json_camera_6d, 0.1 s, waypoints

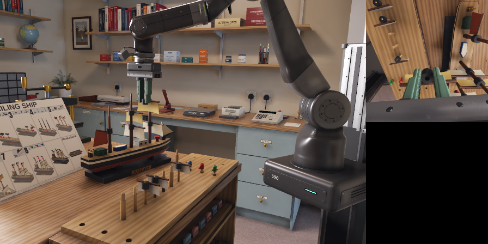R -130 -77 1023, -3 98 18, -82 -13 55, 20. Base. Camera 403, 3 -98 -18
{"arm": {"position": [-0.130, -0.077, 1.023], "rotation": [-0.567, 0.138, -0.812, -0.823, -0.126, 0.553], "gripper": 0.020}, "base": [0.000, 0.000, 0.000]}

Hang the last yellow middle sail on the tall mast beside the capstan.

{"arm": {"position": [-0.131, -0.096, 1.046], "rotation": [-0.547, 0.142, -0.825, -0.837, -0.116, 0.535], "gripper": 0.012}, "base": [0.000, 0.000, 0.000]}
